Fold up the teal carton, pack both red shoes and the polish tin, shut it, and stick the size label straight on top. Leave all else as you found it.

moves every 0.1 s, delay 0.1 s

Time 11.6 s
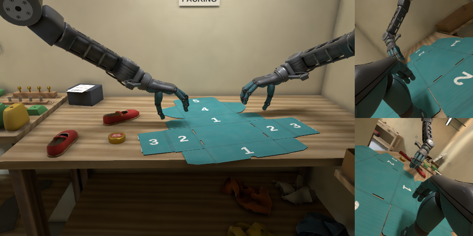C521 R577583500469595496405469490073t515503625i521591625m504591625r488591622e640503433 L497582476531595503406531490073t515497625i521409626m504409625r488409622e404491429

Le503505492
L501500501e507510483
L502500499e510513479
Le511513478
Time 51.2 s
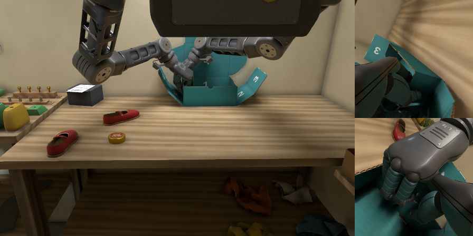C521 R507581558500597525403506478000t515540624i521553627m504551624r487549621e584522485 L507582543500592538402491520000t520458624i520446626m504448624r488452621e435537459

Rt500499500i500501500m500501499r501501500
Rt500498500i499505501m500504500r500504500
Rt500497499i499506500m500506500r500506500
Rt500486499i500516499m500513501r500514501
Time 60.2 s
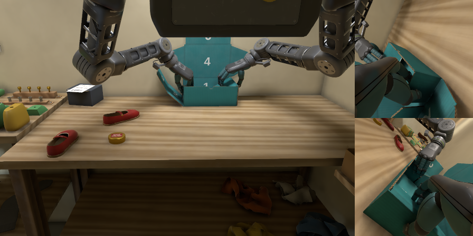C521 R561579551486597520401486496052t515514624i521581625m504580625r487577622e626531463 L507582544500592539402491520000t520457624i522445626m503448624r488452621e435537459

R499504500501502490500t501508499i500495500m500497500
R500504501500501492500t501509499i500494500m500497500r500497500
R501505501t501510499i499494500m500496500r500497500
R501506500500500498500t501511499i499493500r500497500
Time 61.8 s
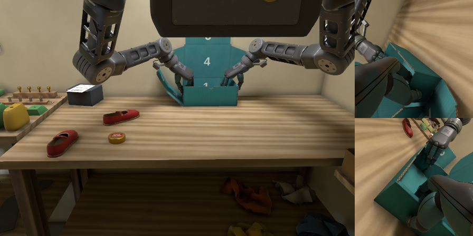C521 R564584551500598521400501499019t514530623i521565624m504565624r488565622e627531464 L507582544500592539402491520000t520458624i522445626m503448624r488451621e435537459

R500503499t503521493i500488497m500495499r500498500
Rt503522492i500487496m500494498r500498500
R501504499t503523492i500486496m500493498r500498500
R502504499t504525491i499485495
Ri499484495m501492497r500495498
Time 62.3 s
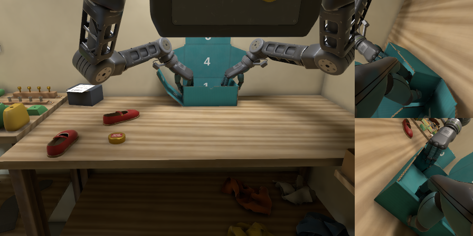C521 R565584551500598521400500498018t514531623i521565624m504564624r487563622e627531464 L507582544500592539402491520000t520457624i522445626m503448624r488451621e435537459

R502504499t504526490
R503505500
Rt504528489i500483494m500492497
R504505499
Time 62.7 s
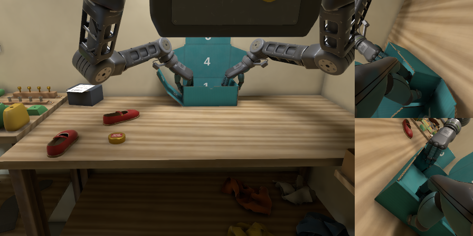C521 R565584551499598521400500498017t514532623i521565624m504564624r487562621e627531464 L507582544500592539402491520000t520457624i522445626m503448624r488452621e435537459

hold
R504505499
Ri499482494m500491497
hold
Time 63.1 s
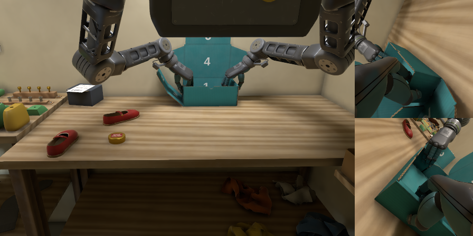C521 R565584551499598521400500498016t515533623i522565625m504564624r487562621e627531464 L507582544500592539402491520000t520457624i522445626m503448624r488452621e435537459

hold
R505505499499500503500m501490496r501496499
R505505499499499507500
R505504499499499508500
R504504499499498508500
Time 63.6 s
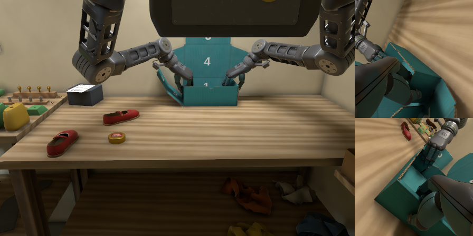C521 R566584551493598521400493497016t515534623i522565625m504564624r488563622e627531463 L507582544500592539402491520000t520457624i522445626m503448624r488452621e435537459

R504504499499498509500
R503504499499498509500t504523490m500490495r500494498
R501503499500498509500
R500502499500499509500t504519492
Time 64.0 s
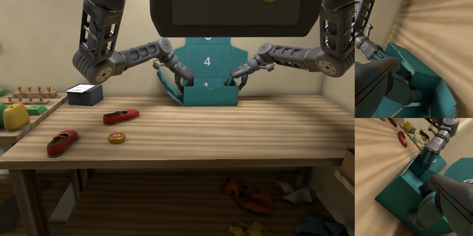C521 R567584551481596520402482494007t515539621i522560624m504561623r488561621e626533462 L507582544500592539402491520000t520458624i522445626m503448624r488452621e435537459

R499501499500499506500t503520492i499486495m501491497r500496499
R499501499
Rr501496499
Rr501495498
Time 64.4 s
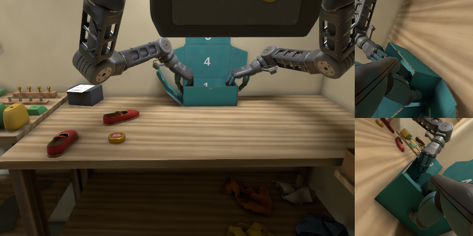C521 R567584551475595520403476493004t515539621i522558624m505558623r487559621e626533462 L507582544500592539402491520000t520458624i522445626m503448624r488451621e435537459

R498503499t503518493i498488495 Lt498476489i498516493m501506497r500502499
R498507499499500499500t503513496i498491496m500493497r500496499 Lt498492497i499506498m500502499r500501500
R498511499500501498500t502510497i499493497m500494497r500497499 Lt500501500i500499500m500499500r500499500
R498516499500501497500t502507499i500494498m500495498 Lt500503500i500497500m500497500r500497500
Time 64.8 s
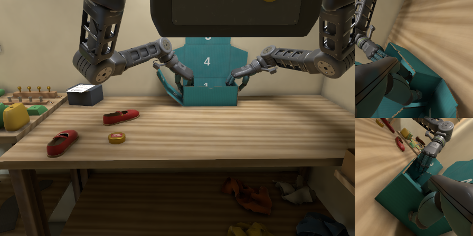C521 R567585551476595520403477494004t515538622i520558624m505558623r488559621e626533462 L507581544500592539402491520000t521459624i522445626m503448624r487451621e435537459

R498519498500501496500t502507498i500495498m500496498 L499499500t499504500i500495500m500495500r500497499
R498518498499501496500t502507498i500497499r500498500 L499488498t496517500i500484500m500483501r500479500
R499516498499501496500t502507498m499498499r500499500 L499475495t496529500i499473499m500478501r500473501
R498515499500501495500t502506498 L498466495499499499500t496529500i499477500m500475501r500471501
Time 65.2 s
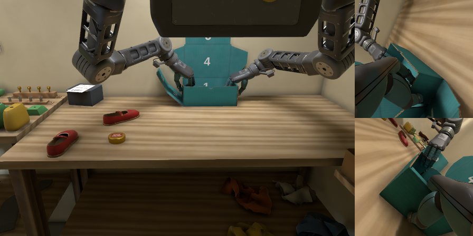C521 R566590551482596520402483495005t515537623i521558623m505558622r488558621e624534462 L507576543500592539402491520030t518475625i522428626m503432625r487432622e434536459

R498514498500501494500t501505499i500498500r500498499 L496461495497497498500i499483500m501483501
R498517498500501493500t501509497i500497499m500500501r500499500 L489454498492492495500i499493500m501488500r500488500
R498520498500502492500 L479449501488488492500t499503500e493492506
R498520497i500496499r500499500 L464456504487489489500e488493500
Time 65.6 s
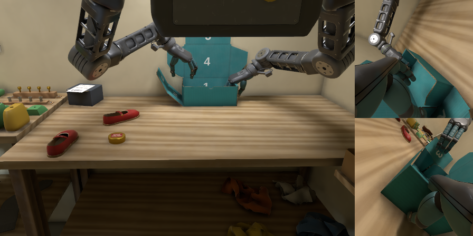C521 R566591552490597521401490497005t516538622i521558624m504559623r487558621e624533463 L503557542503595530400500510067t515494624i521412626m504413625r487412622e431533461

L452469504489491487500
Rr500499500 L442487505493496488500
L438500505498500489500
L436506506500502490500
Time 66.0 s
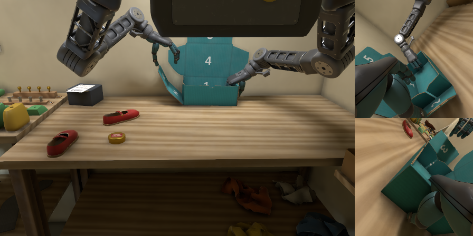C521 R566592552493598520400493498006t516536623i521556623m504558623r487557621e624533463 L481550545518596521402518502068t515495624i521412626m504412625r487411622e422530457

L438509505500502490500
L450521505500503486500
L465536504500504482500
L483547502500504480500
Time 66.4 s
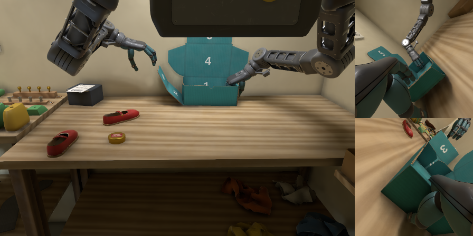C521 R566592552493598520400493498006t516536623i521556623m504558623r487557621e624533463 L461558547539590519408539507068t515495624i521412626m504412625r487411622e420530455

L495549501501504481500
L501546500501503483500
L501537501500503487500
L500522499500502493500
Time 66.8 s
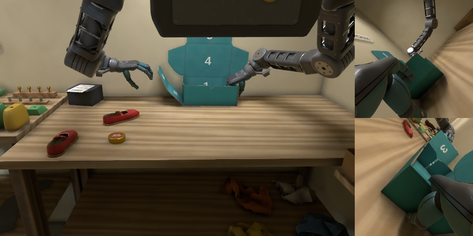C521 R566592552493598520400493498006t516536623i521556623m504558623r487557621e624533463 L461576548563576517422561512068t515495624i521412626m504412625r487411622e430531463

hold
L498502498
hold
Rr500499500
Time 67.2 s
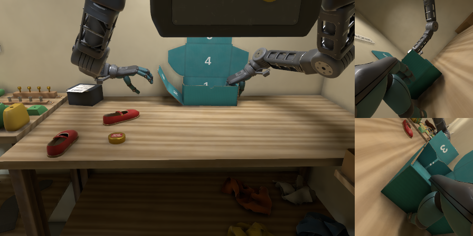C521 R566592552493598520400493498006t516536623i521556623m504558623r487557621e624533463 L462578548564575517423563513068t515495624i521412626m504412625r487411622e432531465

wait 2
L498501497
hold
L498501497
hold
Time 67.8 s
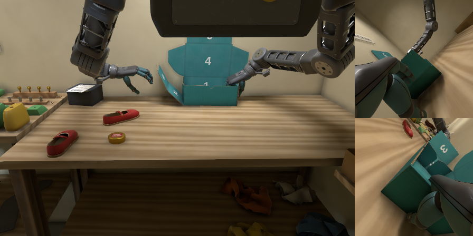C521 R566592552493598520400493498006t516536623i521556623m504558623r487557621e624533463 L461578548564575517423563512068t515495624i521412626m504412625r487411622e431531465

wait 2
R500508496500499500500 L512497500
R501503496 L525495501500501499500
R500502496 L532494501500501498500
R500502497i500497499m500499500r500498499 L533494501500501497500
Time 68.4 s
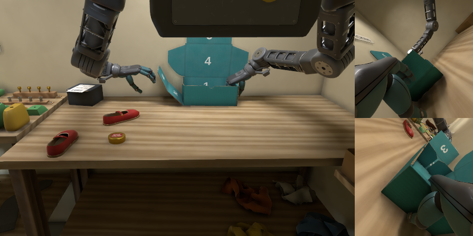C521 R566592551494598520400494497006t515537623i521557624m504558623r487557622e624533463 L468576548565575516424563513068t515495624i521412626m504412625r487411622e434533463

Ri500496499 L532494500500501496500
L532494500500502495500
Rt501510497 L532494500500501494500
L532494501500501494500
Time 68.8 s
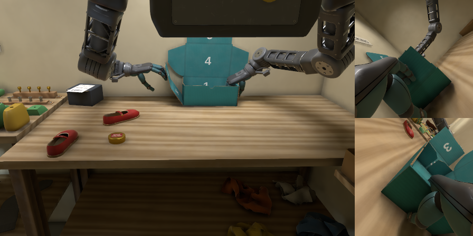C521 R566592551493598520400494497006t515537623i521557624m504558624r487557621e624533463 L482573548569571515428568515068t515495624i521412626m504412625r487411622e440536463

Rm500498500 L531496500500501496500
Ri499496498 L531497500500501497500
Ri499495498 L531499500500500499500
Rt501511497 L530502500500499502500
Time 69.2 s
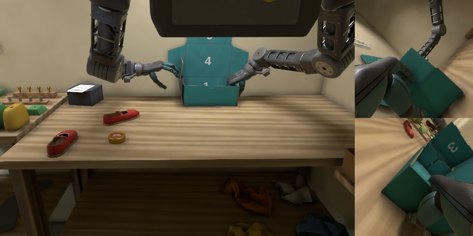C521 R566592551493598520400494497005t515537623i521557624m504557624r487557621e624533463 L495571549573567514432572515067t515495624i521412626m504412625r487411622e446538463

L528504499500499506500e504505495
Rr501499500 L527506498500498509500i500498499
Ri500496499 L527508498500498511500
L525507498500497512500i501498500
